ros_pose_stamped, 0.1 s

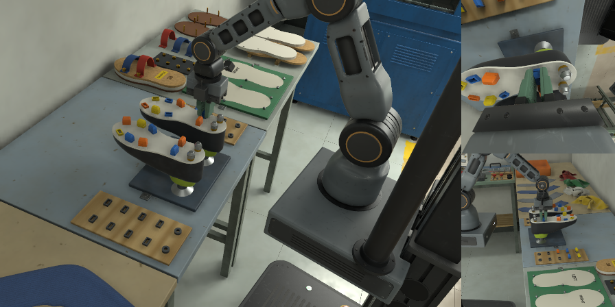R 483 26 169, -1 0 -100, -98 -19 1, 11. Base. Camera -41 811 830, 36 -67 -65, -83 -55 10
pose: {position: {x: 0.4825, y: 0.0264, z: 0.1694}, orientation: {x: 0.771, y: -0.636, z: -0.005, w: 0.004}}
gripper: {position: 0.0111}
base: {forward: 0.0000, left: 0.0000, turn_left: 0.000}

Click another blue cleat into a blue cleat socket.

pose: {position: {x: 0.4824, y: 0.0264, z: 0.1564}, orientation: {x: 0.771, y: -0.636, z: -0.005, w: 0.003}}
gripper: {position: 0.0002}
